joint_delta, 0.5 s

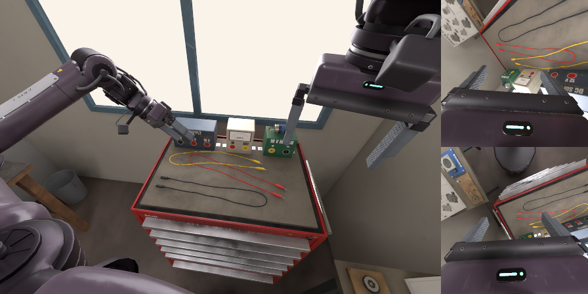R joints 160 13 -114 97 -80 66 165, 375 -32 407, 0 0 -100, 0 100 0, 110. L joints 74 86 -58 102 -77 36 100, 467 329 234, 24 -65 -73, 35 75 -56, 110. Torso joints 844. Base. Camera 130 38 588, 66 31 -69, 42 -91 0

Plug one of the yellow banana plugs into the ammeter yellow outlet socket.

R500499501500500501501500 L736379263499523459463500 B500500500
